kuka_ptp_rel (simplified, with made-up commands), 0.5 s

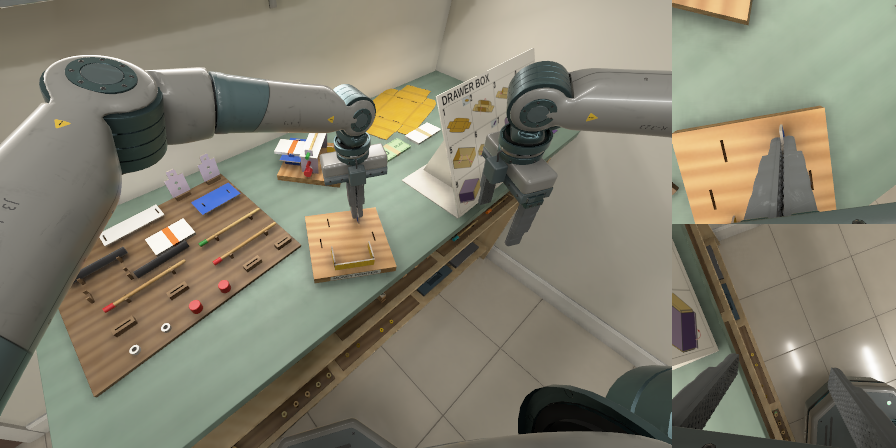R joints 110 72 -112 129 -93 94 -29, 444 -435 125, -2 -21 -98, -100 9 0, 100. L joints 96 -8 -109 71 -76 68 71, 597 -189 50, -1 -10 -100, -8 -99 10, 2. Torso joints 654. Base. Camera 131 -22 576, 63 -16 -76, -24 -97 0

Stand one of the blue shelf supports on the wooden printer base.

R: PTP_REL {A1 0.00, A2 -0.06, A3 0.00, A4 0.01, A5 0.01, A6 0.01, A7 0.07}
L: PTP_REL {A1 -0.47, A2 -3.25, A3 -1.21, A4 -4.22, A5 0.39, A6 3.16, A7 -0.81}
L: GRIP(0.0)
